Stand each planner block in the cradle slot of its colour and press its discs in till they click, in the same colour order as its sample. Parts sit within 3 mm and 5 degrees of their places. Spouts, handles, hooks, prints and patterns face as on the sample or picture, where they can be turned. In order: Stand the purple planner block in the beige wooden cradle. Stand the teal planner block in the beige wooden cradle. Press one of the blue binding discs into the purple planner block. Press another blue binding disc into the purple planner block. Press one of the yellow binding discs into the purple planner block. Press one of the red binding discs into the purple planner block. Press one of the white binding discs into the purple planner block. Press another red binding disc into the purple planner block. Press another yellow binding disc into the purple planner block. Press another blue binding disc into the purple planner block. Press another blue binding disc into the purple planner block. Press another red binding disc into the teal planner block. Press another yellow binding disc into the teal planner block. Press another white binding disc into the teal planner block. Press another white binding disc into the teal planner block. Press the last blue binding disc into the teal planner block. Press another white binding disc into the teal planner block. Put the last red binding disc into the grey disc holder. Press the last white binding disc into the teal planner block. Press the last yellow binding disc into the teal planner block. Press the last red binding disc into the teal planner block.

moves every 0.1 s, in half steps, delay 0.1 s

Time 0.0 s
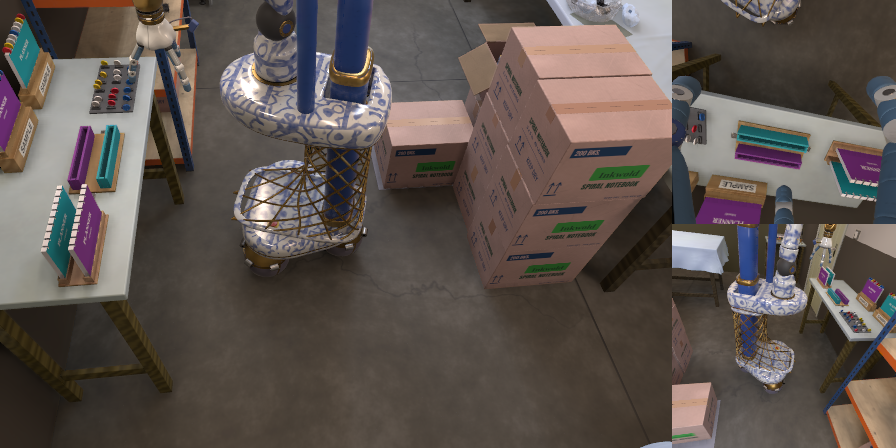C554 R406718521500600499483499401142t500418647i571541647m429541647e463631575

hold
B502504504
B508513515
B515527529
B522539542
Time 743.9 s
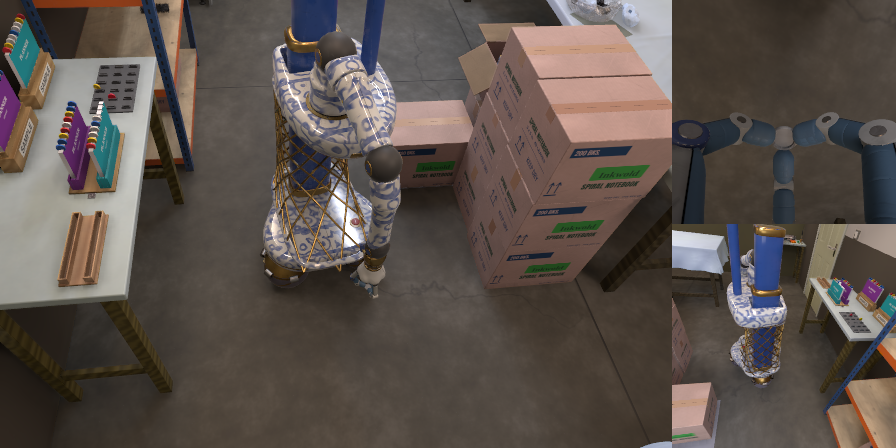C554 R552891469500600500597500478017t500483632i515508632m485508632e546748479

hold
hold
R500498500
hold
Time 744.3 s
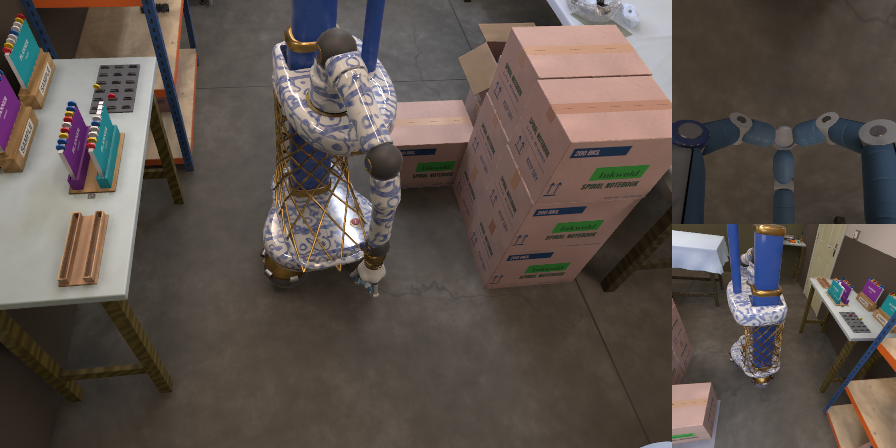C554 R552890469500600500597500478017t500483632i515508632m485508632e546746479

hold
R500486500
R501472498
R500456496
R500444496
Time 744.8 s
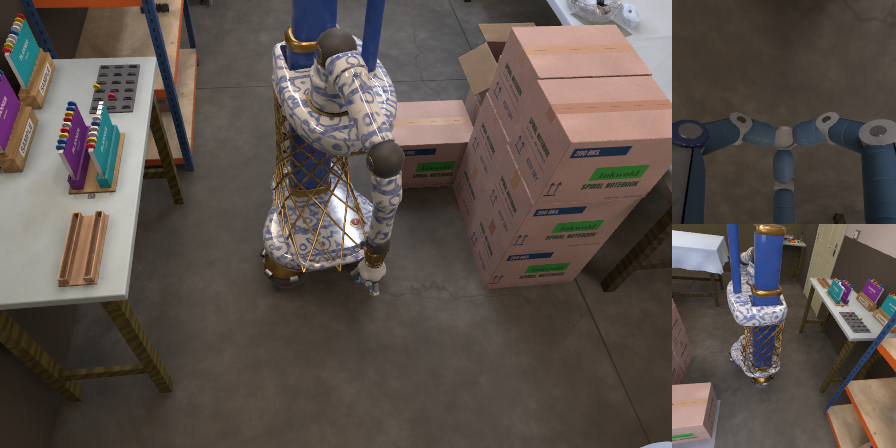C554 R552886469500600500597500478017t500483632i515508632m485508632e547743478

R500428496
R501420494
R501416494
R501416494
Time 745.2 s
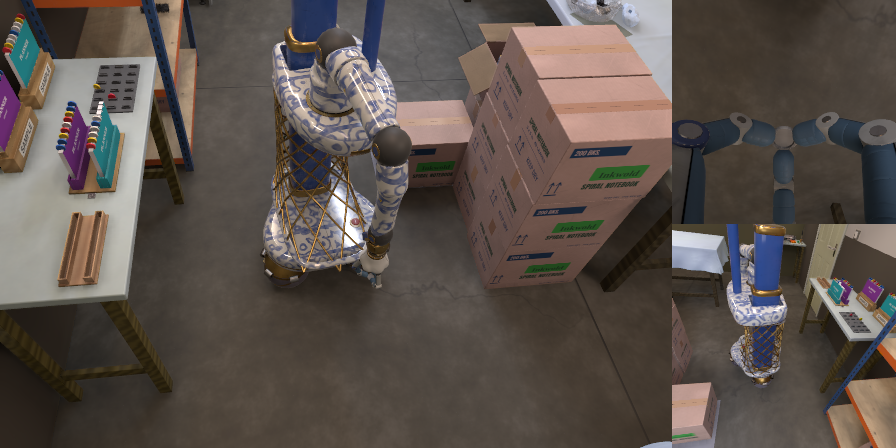C554 R552871468500600499597500478017t500483632i515508632m485508632e549729475

R499414495
R499414495
R498416496
R495416497
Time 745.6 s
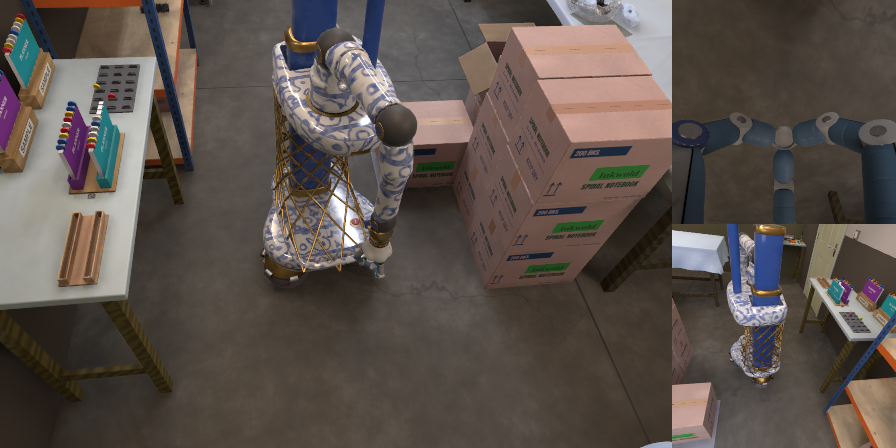C554 R552853466500600499597500478017t500483632i515508632m485508632e549711474

R494416499
R494416499
R493416500
R491418499
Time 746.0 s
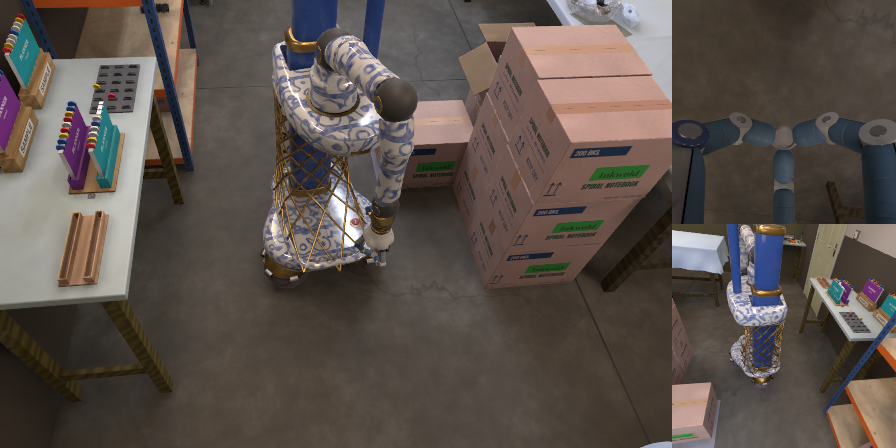C554 R551835466500600499597500478017t500483632i515508632m485508632e546694476

R488416500
R487418502
R486416504
R484418504502502501500
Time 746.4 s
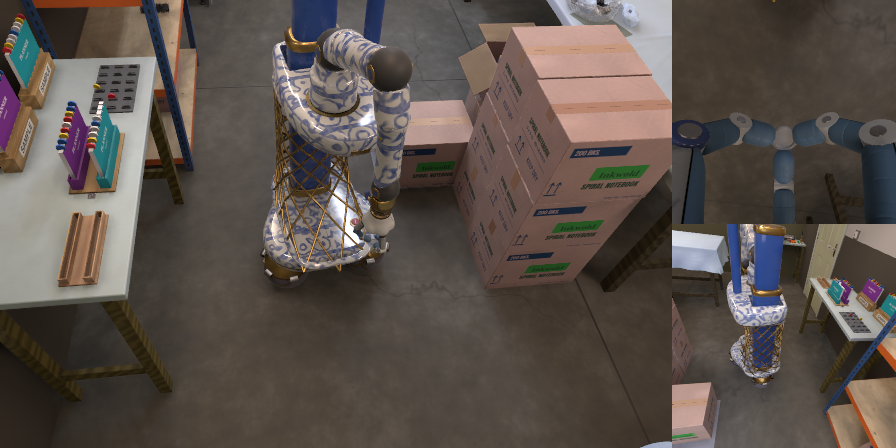C554 R548818466500600500597500478017t500483632i515508632m485508632e541677481

R483418506
R483420506
R481420505
R480418507
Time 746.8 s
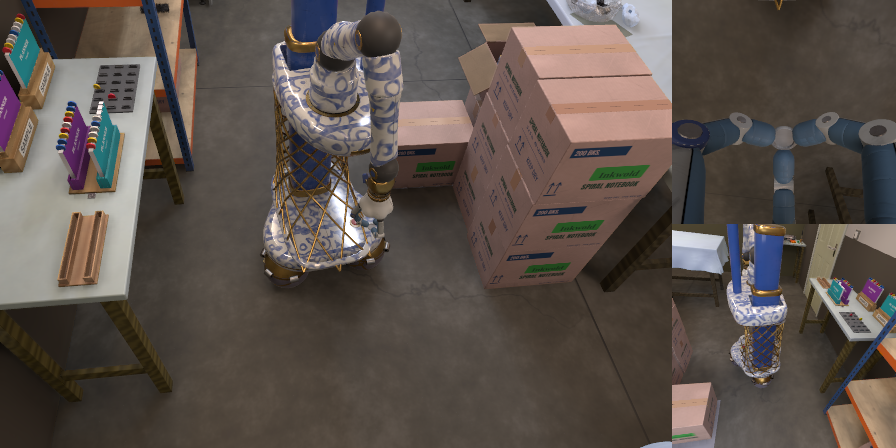C554 R545801468500600500597500477017t500483632i515508632m485508632e533662489

R477418508
R477418508
R479420509
R479420509
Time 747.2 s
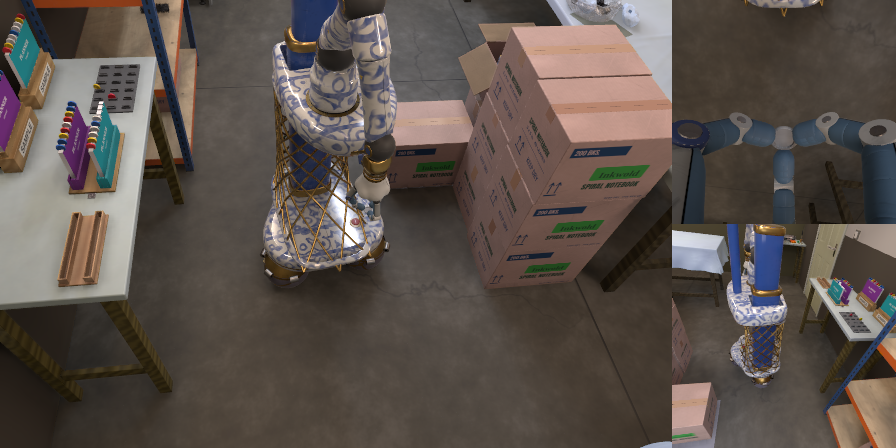C554 R540783469500600500597500477017t500483632i515508632m485508632e524649500

R479422509
R477420508
R476420509
R477420508
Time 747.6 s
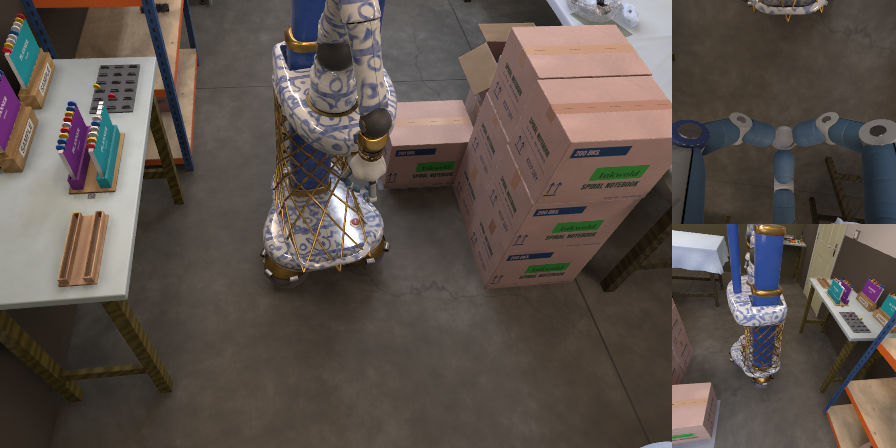C554 R535767471500600500597500477017t500483632i515508632m485508632e517640515

R479420509
R479420509
R479420509
R478422506
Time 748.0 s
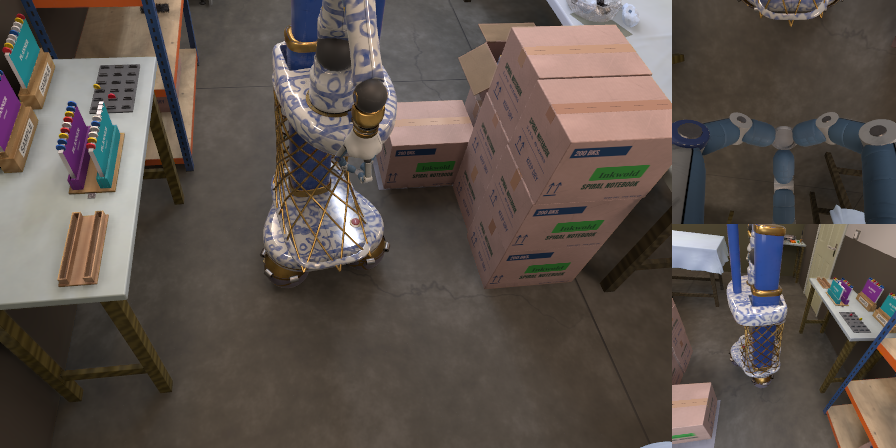C554 R531750473500600500597500477017t500483632i515508632m485508632e515634531

R481430505
R483440506
R486454504
R492468502
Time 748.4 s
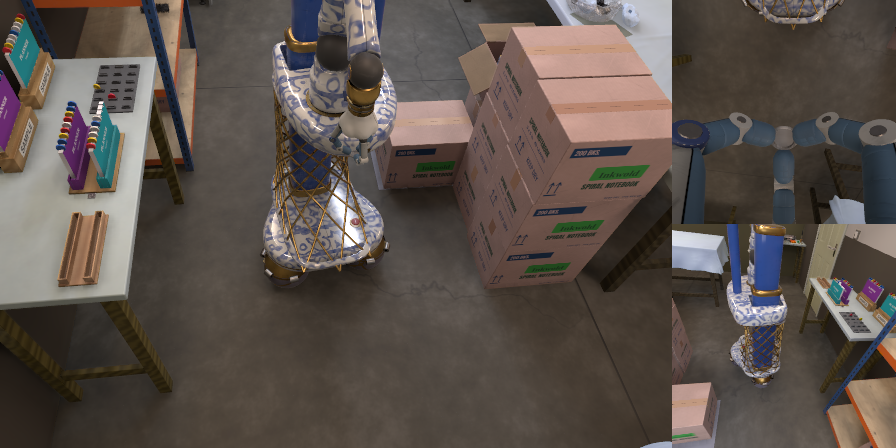C554 R527736474500600500597500477017t500483632i515508632m485508632e515632543

R496484502
hold
hold
hold
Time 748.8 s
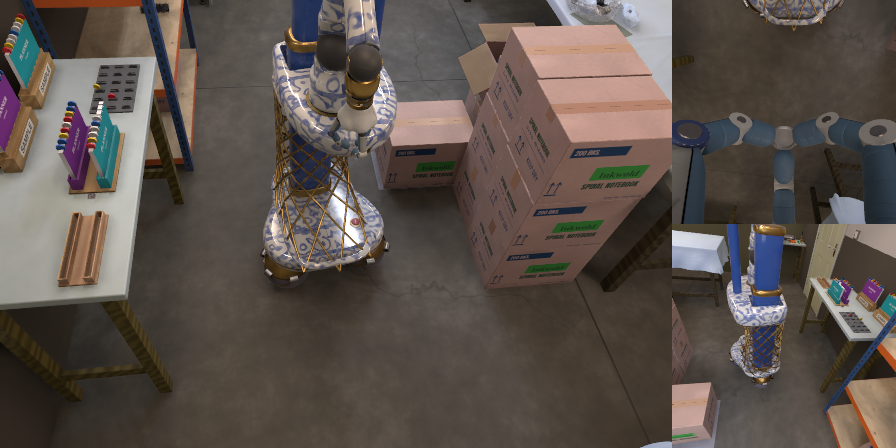C554 R526733475500600500597500477017t500483632i515508632m485508632e516631546

B500500499
B500500495
B500500488
B500500481
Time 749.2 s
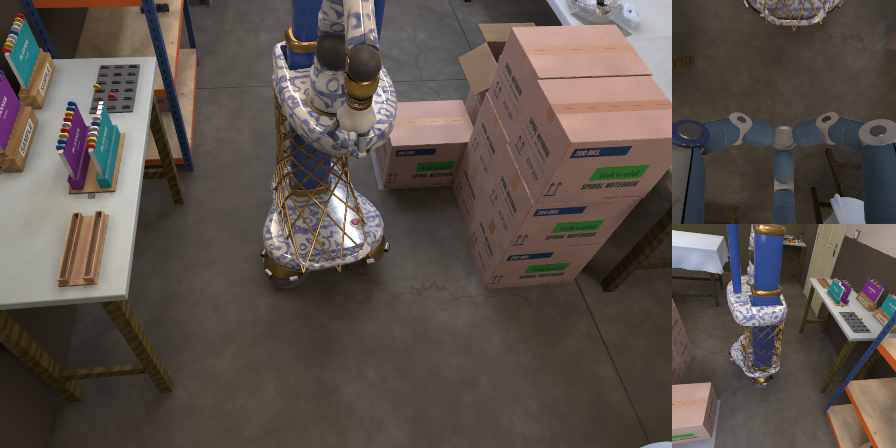C554 R525733475500600500597500476017t500483632i515508632m485508632e516631546

B500500475
B500500469
B500500462
B500500456
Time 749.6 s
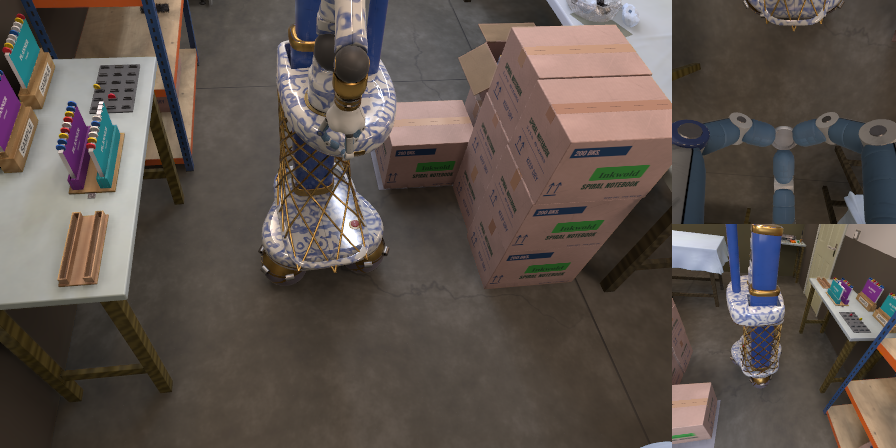C554 R518733474500600500595500469017t500483632i515508632m485508632e514631545

B500500451
B500500445
B500500440
B500500436
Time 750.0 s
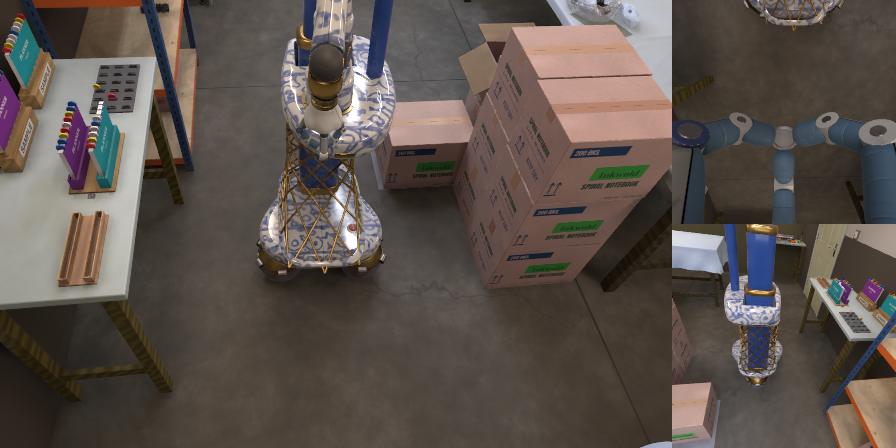C554 R504733473500600500589500455017t500483632i515508632m485508632e511631545

B500500431
B500500427
R498500499 B500500423
B500500420
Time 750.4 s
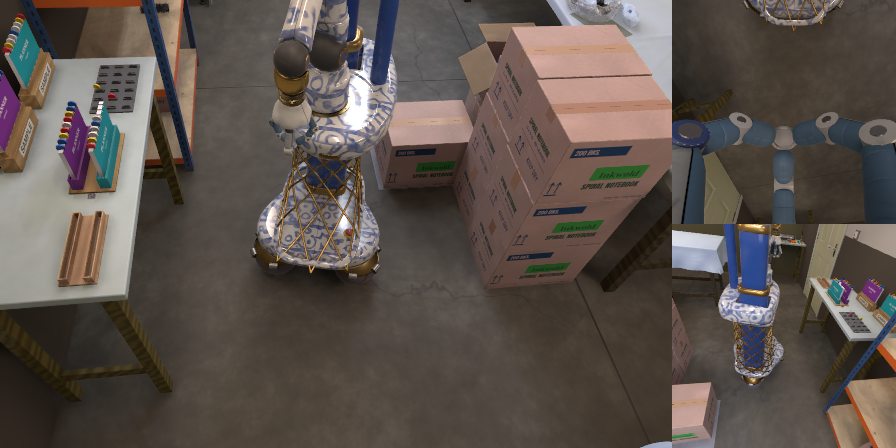C554 R486733476500600500579500438017t500483632i515508632m485508632e507631545

B500500417
B500500415
B500500414
B500500413
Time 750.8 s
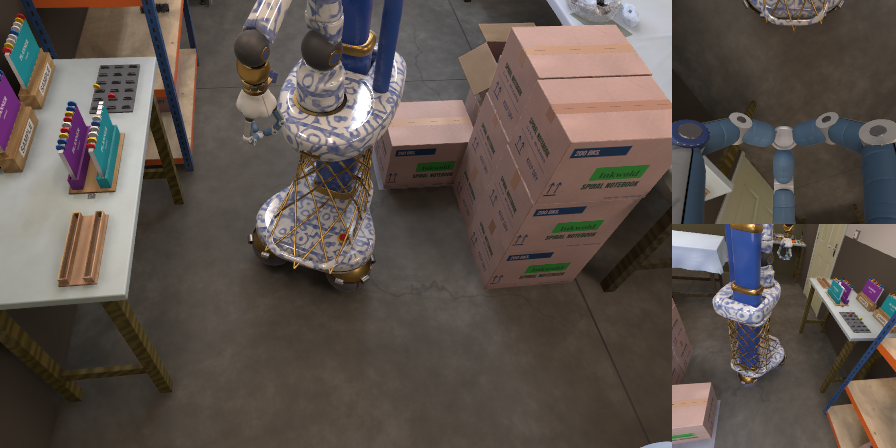C554 R465733485500600500561500421017t500483632i515508632m485508632e502631546

B500500411
B500500410
B500500411
B500500412
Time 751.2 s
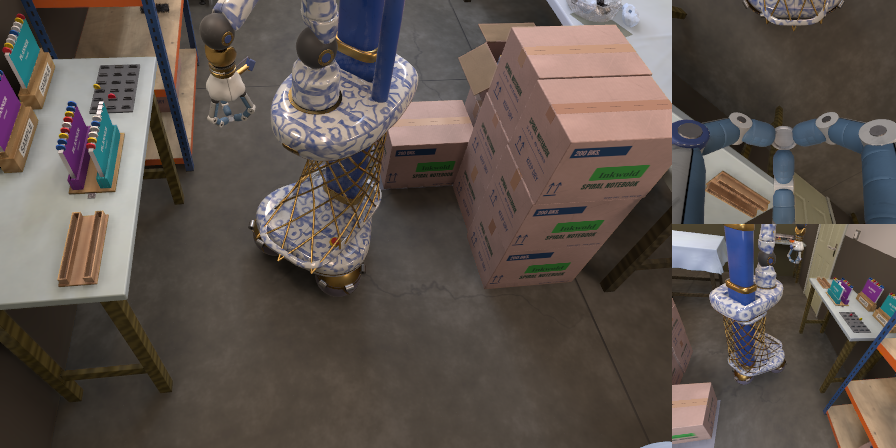C554 R446733499500600500539500408017t500483632i515508632m485508632e497631548

B500500414
B500500415
B500500416
B500500419
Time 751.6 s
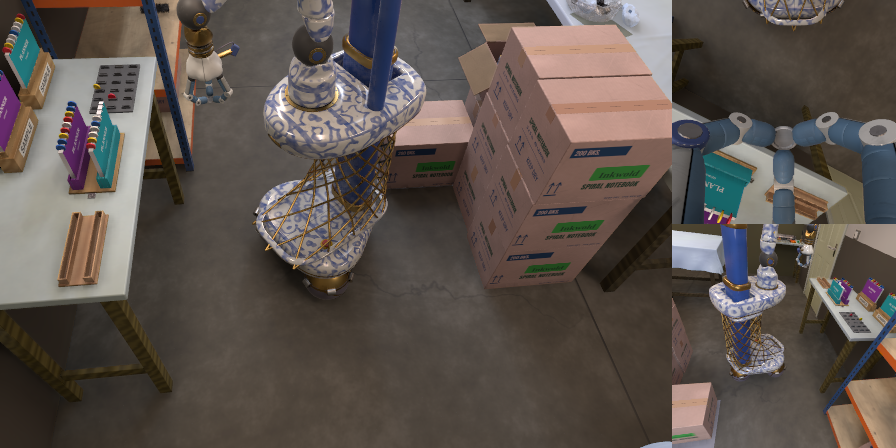C554 R431733517500600500515500401017t500483632i515508632m485508632e494631552

B500500423
B500500426
B500500430
B500500434
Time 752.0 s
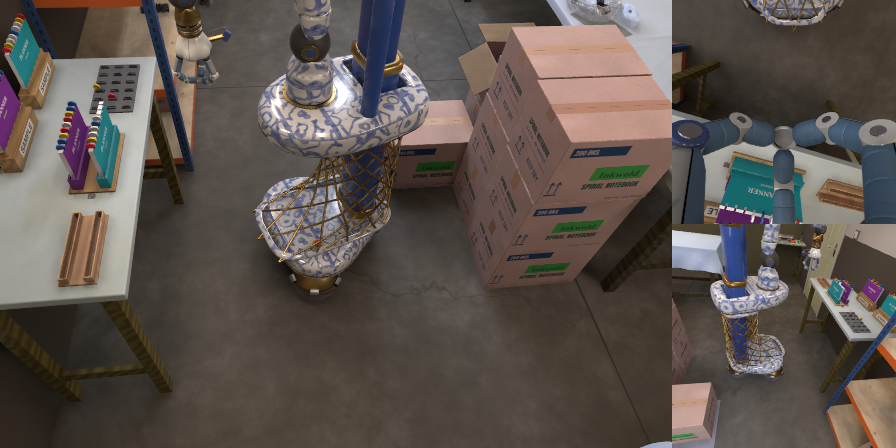C554 R422733535500600500493500400017t500483632i515508632m485508632e491631556

B500500438
B500500444
B500500449
B500500455
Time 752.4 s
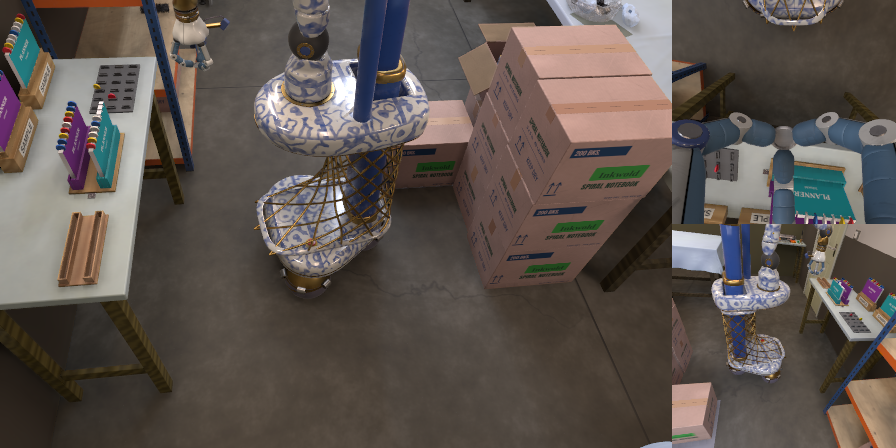C554 R418733551500600500475500403017t500483632i515508632m485508632e489631559

B500500460
B500500466
B500500473
B500500480
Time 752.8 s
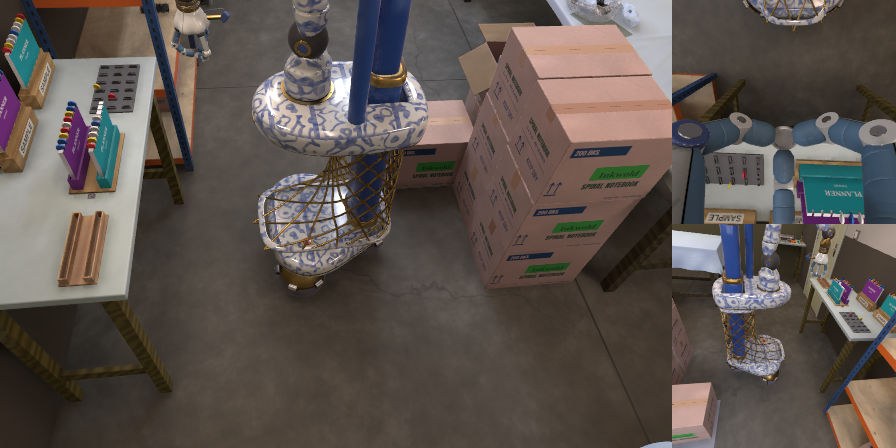C554 R417733561500600500465500406017t500483632i515508632m485508632e489631562

B500500486
B500500492
B502501497
B507503500
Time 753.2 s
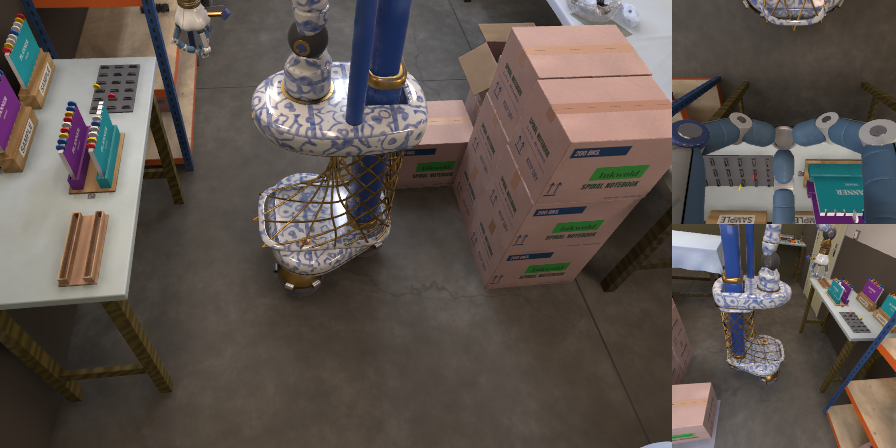C554 R417733564500600500461500408017t500483632i515508632m485508632e489631563

B516506501
B524509500
B532512500
B538515500
